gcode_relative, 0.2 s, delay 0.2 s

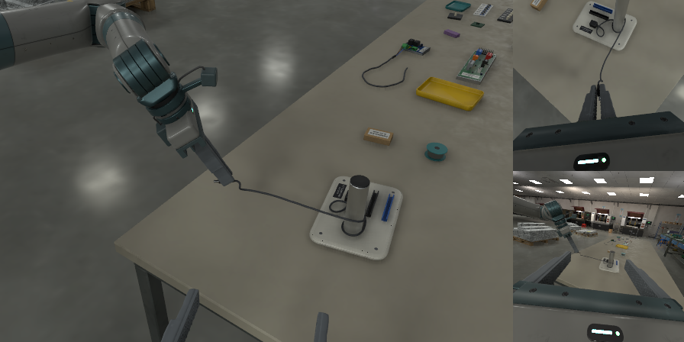R 572 -97 1035, 26 96 -7, 96 -26 -2, 128. L 538 311 909, 46 7 -88, 15 -99 0, 8. Camera 556 -410 1465, 5 80 -60, 100 -6 0

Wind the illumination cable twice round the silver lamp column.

T1 G91 G1 X0.1 Y0.4 Z0.0
T2 G91 G1 X37.8 Y32.4 Z0.1 A0.2 B-1.5 C3.3 S0.0
